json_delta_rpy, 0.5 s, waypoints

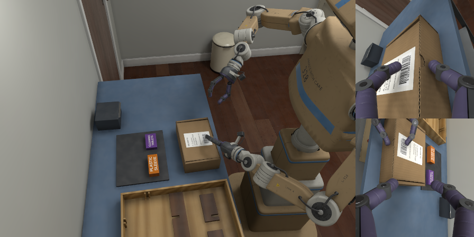R 421 -126 186, 53 62 -58, 69 8 72, 50, tips 0 -34 146, 0 33 147. L 443 17 75, 52 -77 -36, -71 -15 -69, 41, tips 0 29 146, 0 -28 147. Base. Camera 620 747 1041, -2 -66 -75, -100 4 0

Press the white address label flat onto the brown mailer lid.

{"right": {"thumb": {"thumb_x": 0.0, "thumb_y": 0.5, "thumb_z": 0.0}, "index": {"index_x": 0.0, "index_y": 0.1, "index_z": -0.1}}, "left": {"position": {"x": 14.7, "y": 2.2, "z": -15.9}, "rotation": {"roll": 0.1, "pitch": 0.0, "yaw": 0.1}, "grip": 0.33, "thumb": {"thumb_x": 0.0, "thumb_y": 0.0, "thumb_z": -1.0}, "index": {"index_x": 0.0, "index_y": -0.4, "index_z": 0.1}}}
